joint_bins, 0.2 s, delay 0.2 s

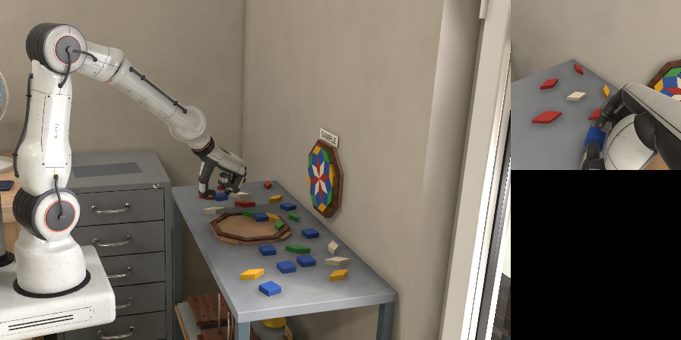R joints -22 1 125 -6 17 18, 561 235 44, -1 21 -98, 100 9 0, 15, tips 24 41 154, 25 92 156, 9 64 90, -14 59 80, -31 59 73. Torso joints 413. Base. Camera -21 -1311 618, 39 87 -28, 92 -40 3

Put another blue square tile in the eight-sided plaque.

142 132 124 174 137 59 0 128 128 128 128 128 128 128 128 127 127 129 127 128 128 128 128 128 128 128
